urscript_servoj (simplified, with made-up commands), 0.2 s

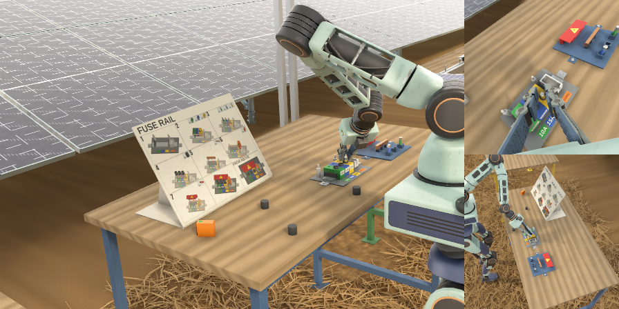R joints -21 60 -59 134 -31 -45 -110, 462 -300 915, 54 -45 -72, -63 -77 1, 17. Torso joints 406. Base. Camera -370 1098 1491, 65 -69 -32, -74 -66 -8
servoj([-0.3699, 1.0418, -1.0336, 2.3462, -0.5449, -0.7791, -1.9158])
rq_move(224)
set_torso([0.406])
set_base([0.000, 0.000, 0.0000])

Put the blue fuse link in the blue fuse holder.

servoj([-0.3795, 1.0032, -1.0552, 2.3551, -0.5783, -0.7606, -1.9136])
